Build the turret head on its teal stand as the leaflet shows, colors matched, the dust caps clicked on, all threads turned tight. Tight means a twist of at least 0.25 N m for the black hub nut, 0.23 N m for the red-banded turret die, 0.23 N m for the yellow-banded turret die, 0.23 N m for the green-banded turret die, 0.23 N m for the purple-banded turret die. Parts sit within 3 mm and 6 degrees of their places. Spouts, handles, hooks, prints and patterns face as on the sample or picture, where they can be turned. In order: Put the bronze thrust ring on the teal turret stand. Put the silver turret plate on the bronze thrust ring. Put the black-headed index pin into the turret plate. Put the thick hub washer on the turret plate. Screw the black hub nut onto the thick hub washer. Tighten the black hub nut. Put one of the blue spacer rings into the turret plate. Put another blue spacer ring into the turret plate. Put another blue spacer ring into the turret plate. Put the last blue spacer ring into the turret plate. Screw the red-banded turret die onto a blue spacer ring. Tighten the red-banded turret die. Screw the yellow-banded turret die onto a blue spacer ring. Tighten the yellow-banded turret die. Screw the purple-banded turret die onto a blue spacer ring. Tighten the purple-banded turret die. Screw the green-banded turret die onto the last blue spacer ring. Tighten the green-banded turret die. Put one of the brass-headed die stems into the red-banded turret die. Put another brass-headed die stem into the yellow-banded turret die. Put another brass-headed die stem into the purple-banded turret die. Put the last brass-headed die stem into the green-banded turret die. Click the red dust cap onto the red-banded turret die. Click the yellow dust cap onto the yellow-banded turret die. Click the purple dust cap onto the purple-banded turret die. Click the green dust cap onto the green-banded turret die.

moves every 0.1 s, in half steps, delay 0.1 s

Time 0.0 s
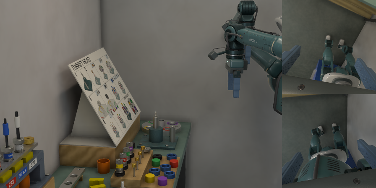C513 R610571730500600500503500600110e612552796 L586590661500600501502499600110e630548601

hold
B503501501
B512504505
B524509511
B536514516
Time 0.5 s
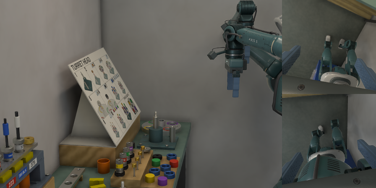C513 R608571729500600500502500600110e610552795 L584589660499600501501499600110e629548600

B546518520
B554520523
B559522526
B561523527
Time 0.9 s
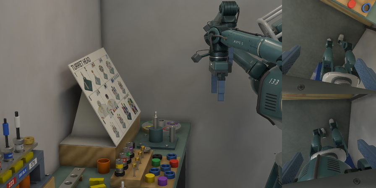C513 R586571717500600500496500600110e587552784 L566589646499600501495499600110e616548591

B561524527
B559523526
B553520524
B545517521
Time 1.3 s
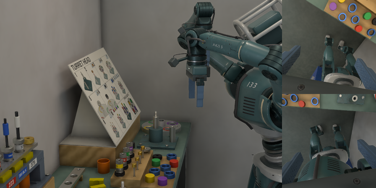C513 R560571700501600500488500599110e556552767 L546590628500600501487499599110e600548577

B536513516
B525509511
B513505506
hold
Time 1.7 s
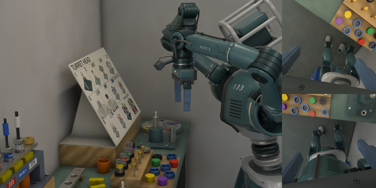C513 R546571689501600500484500599110e536552755 L535590617500600501483499599110e590548567

hold
hold
hold
hold
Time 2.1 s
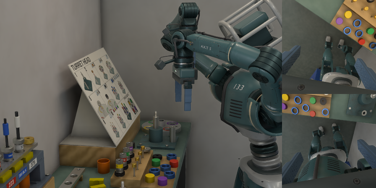C513 R547571690500600500484500599110e536552754 L536589617499600501483499599110e590548567

hold
hold
E497502
E482514
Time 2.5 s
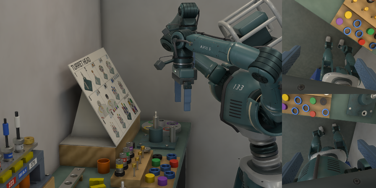C513 R546571690500600500484500599110e535552754 L535590617499600501483499599110e590548567

E461530
E448540
E454535
hold
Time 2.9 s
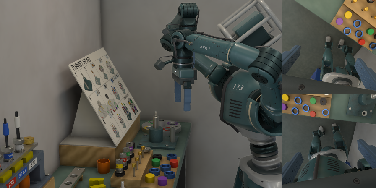C513 R546571690500600500484500599110e535552754 L535590617499600501483499599110e590548567

hold
hold
hold
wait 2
R498500502500502500460 L502500498
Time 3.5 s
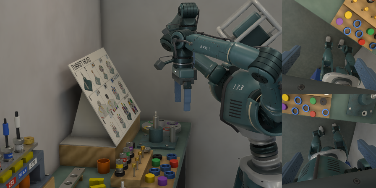C513 R546571690500600500484500599110e535552754 L535590617499600501483499599110e590548567

R492502515500510500460e509498521 L512500488500496500500
R483504535500522500460e522492545 L524500476500490500500
R471506559502540500463e542486572 L544500458500484500500
R460508579502554498500e559486588 L560500444500478500500
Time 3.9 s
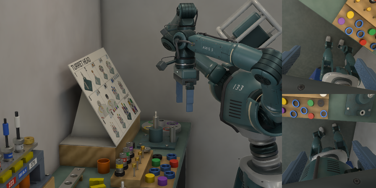C513 R544572693500600500492500600087e538551759 L538590615499600501480499598110e593549565

R452510593502562498500e568490590 L568500432500474500500
R451510597502564500500e568494582 L569498430498474498500
R450510600504566499500e560504569 L568500432498476498500e554566457
R450510600504566499500e542520558 L563500437498476498500
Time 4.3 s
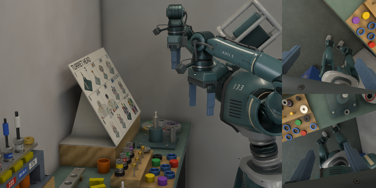C513 R536574711502600501533499594059e551549777 L551590602499600501463499593110e606558555

R449510598504566501500e529528550 L548500449500482498500
R451512597504564501500e533520543 L531498467500488498500
R451512599504564501500e540508536 L516500485
R451510599504566501500e539502528
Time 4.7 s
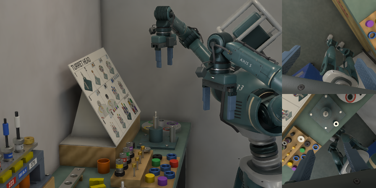C513 R525576732504600502573496568059e559553788 L562590591500600501451499587110e614569550

R450510600506566501500e534500521
R450510600506566501500e525502514
R451510597506564501500e518502509
R451510597506566501500e509502507
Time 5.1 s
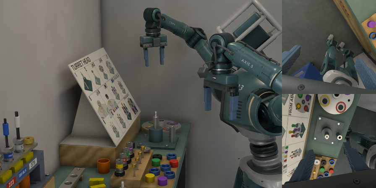C513 R515579752505600503596494527059e566554793 L562590591500600500451500587110e615569549

R450510600507566503500e501504504
R451512597507562503500e494506501 L500500500
R451518597507560503500e486512500
R453522595507556503500e478518500
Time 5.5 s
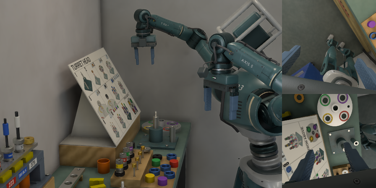C513 R505582773506600504598495479059e567555794 L562590591500600500451500587110e615569549

R454530593507548503500e472526503
R459534586504540501500e470530503
R461540583504536501500e470530501
R463546581505532503500e471528499
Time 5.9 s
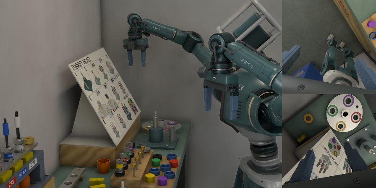C513 R496588792507600504584496446059e562560795 L562590590500600500451500587110e615569549

R464552579505528503500
R466554577502524502500
R469556570502520502500
R472562561503518504500
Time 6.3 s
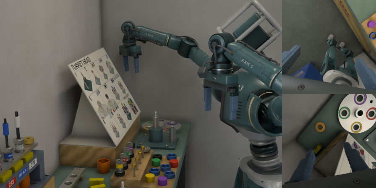C513 R489598809508600505570498429059e555566794 L562590591500600500451500587110e615570550

R479568542503512504500
R486568525502506502500
R492570511e501536516
R494572503e503536520
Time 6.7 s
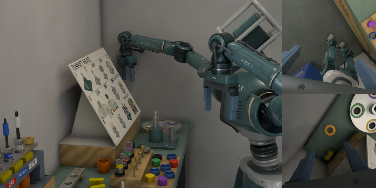C513 R485612819507600505562500422059e551572794 L562590591500600500451500587110e615570550

R496574501e509534519
R498572500e507534517
R498574500e506534513
R498574500e502530510
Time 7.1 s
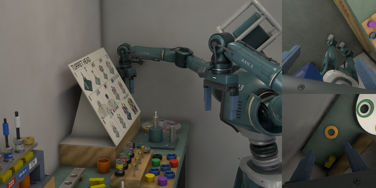C513 R484627820507600506562500422059e553579797 L562590591500600500451500587110e615569549

R498572498
R498572500
R498574500
R500570500
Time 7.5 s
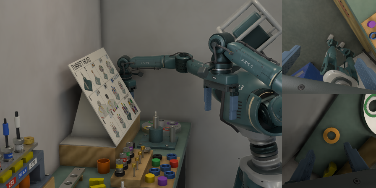C513 R484643820507600506562500422059e553585799 L562590590500600500451500587110e615569549

R500560500498500500500
R500544500
R498522500
R498506498
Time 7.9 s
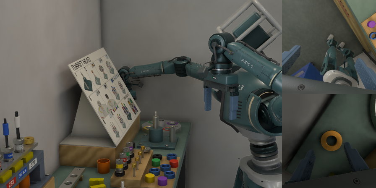C513 R484655820507600505562500422059e552589799 L562590591500600500451500587110e615569549

hold
hold
R504510497
R508522497
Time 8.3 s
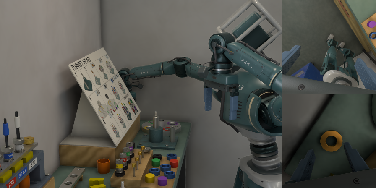C513 R484656820507600505562500422059e552589799 L562590590500600500451500587110e615569549

R510532496
R508532497
R506530497
R502524500
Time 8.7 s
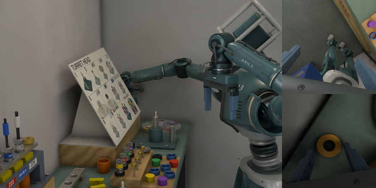C513 R485662819507600505562500422059e553591800 L562590591500600500451500587110e615569549

R500512500
hold
hold
R500500500500500500482
